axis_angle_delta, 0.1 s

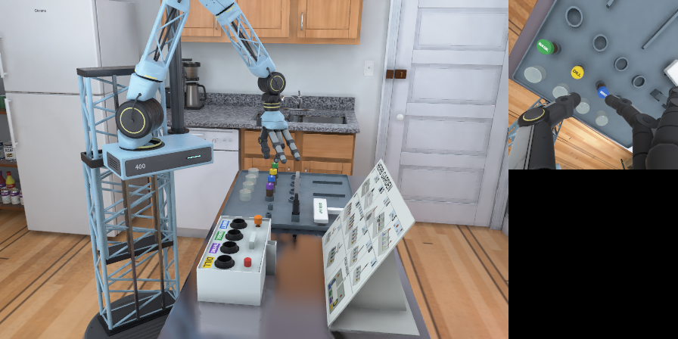R 269 435 1056, 5 -1 -100, 100 -7 5, 43, tips 0 -35 176, 30 125 157, 0 32 178, -30 124 158. Camera 1557 -573 1538, -77 55 -31, 58 81 1

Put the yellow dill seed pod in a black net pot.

position: -2.7 3.0 -2.5; rotation: -0.01 0.00 -1.00 2.5; gripper: 4.4; thumb: 0.0 0.0 0.0; index: 0.0 0.0 0.0; middle: 0.0 0.0 0.0; ring: 0.0 0.1 -0.1
